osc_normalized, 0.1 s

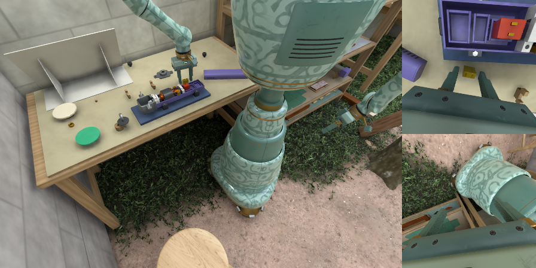R -23 -343 644, 11 44 -89, -53 78 32, 110. L 191 367 804, 0 0 -100, -35 94 0, 46. Base. Camera -665 310 1408, 64 -1 -77, -3 -100 -1

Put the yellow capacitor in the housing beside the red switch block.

[0.000, 0.000, 0.000, 0.000, 0.000, 0.000, -1.00, 0.000, 0.000, -0.008, 0.003, -0.005, 0.001, 0.17, 0.000, 0.000, 0.000]
